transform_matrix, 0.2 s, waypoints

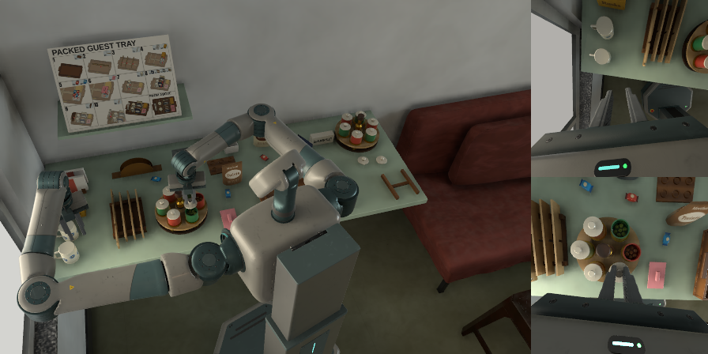R 498 108 136, 17 -7 -98, -38 -92 0, 16. L 485 521 239, 0 0 -100, 0 -100 0, 30. Base. Camera -576 509 1558, 54 -38 -75, -54 -84 4
right matrix: 0.909 -0.382 0.166 0.498 -0.375 -0.924 -0.071 0.108 0.180 0.002 -0.984 0.136; gripper: 0.016
left matrix: 1.000 0.003 0.004 0.485 0.003 -1.000 -0.002 0.521 0.004 0.002 -1.000 0.239; gripper: 0.030
base: 0.000 0.000 0.000

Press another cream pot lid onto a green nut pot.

right matrix: 0.909 -0.381 0.167 0.498 -0.374 -0.925 -0.070 0.108 0.181 0.001 -0.983 0.126; gripper: 0.008
